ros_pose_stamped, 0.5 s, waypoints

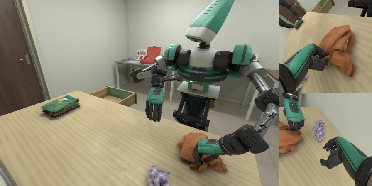R 533 -87 947, 0 0 -100, 94 34 0, 39, tips 15 20 124, 21 74 125, 4 74 125, -12 74 122, -28 77 109. L 551 143 819, 0 0 -100, 25 97 0, 0, tips 16 -46 121, 21 -59 125, 4 -57 124, -13 -56 122, -28 -58 109. Base. Camera 1024 127 1286, -78 -50 -38, -54 84 -1
right_pose: {position: {x: 0.5331, y: -0.0867, z: 0.9468}, orientation: {x: 0.574, y: 0.819, z: 0.001, w: 0.002}}
right_gripper: {position: 0.0392}
right_thumb: {thumb_x: 0.0149, thumb_y: 0.0199, thumb_z: 0.1241}
right_index: {index_x: 0.0208, index_y: 0.0738, index_z: 0.1253}
right_middle: {middle_x: 0.0042, middle_y: 0.0742, middle_z: 0.1254}
right_ring: {ring_x: -0.0123, ring_y: 0.0743, ring_z: 0.1215}
right_little: {little_x: -0.0278, little_y: 0.0766, little_z: 0.1094}
left_pose: {position: {x: 0.5513, y: 0.1433, z: 0.8187}, orientation: {x: -0.128, y: -0.992, z: 0.001, w: 0.002}}
left_gripper: {position: 0.0000}
left_thumb: {thumb_x: 0.0160, thumb_y: -0.0462, thumb_z: 0.1206}
left_index: {index_x: 0.0208, index_y: -0.0593, index_z: 0.1246}
left_middle: {middle_x: 0.0037, middle_y: -0.0565, middle_z: 0.1241}
left_ring: {ring_x: -0.0125, ring_y: -0.0561, ring_z: 0.1218}
left_little: {little_x: -0.0275, little_y: -0.0581, little_z: 0.1094}
base: {forward: 0.0000, left: 0.0000, turn_left: 0.000}

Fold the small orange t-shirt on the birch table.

right_pose: {position: {x: 0.5339, y: -0.0956, z: 0.9553}, orientation: {x: 0.538, y: 0.841, z: 0.050, w: -0.007}}
right_gripper: {position: 0.0393}
right_thumb: {thumb_x: 0.0155, thumb_y: 0.0199, thumb_z: 0.1241}
right_index: {index_x: 0.0208, index_y: 0.0739, index_z: 0.1253}
right_ring: {ring_x: -0.0123, ring_y: 0.0745, ring_z: 0.1215}
right_little: {little_x: -0.0278, little_y: 0.0768, little_z: 0.1094}
left_pose: {position: {x: 0.5477, y: 0.1418, z: 0.8476}, orientation: {x: -0.099, y: -0.995, z: 0.013, w: -0.001}}
left_thumb: {thumb_x: 0.0169, thumb_y: -0.0546, thumb_z: 0.1173}
left_index: {index_x: 0.0202, index_y: -0.0496, index_z: 0.1218}
left_middle: {middle_x: 0.0045, middle_y: -0.0536, middle_z: 0.1231}
left_ring: {ring_x: -0.0125, ring_y: -0.0552, ring_z: 0.1218}
left_little: {little_x: -0.0270, little_y: -0.0572, little_z: 0.1094}
base: {forward: -0.0001, left: 0.0001, turn_left: 0.000}
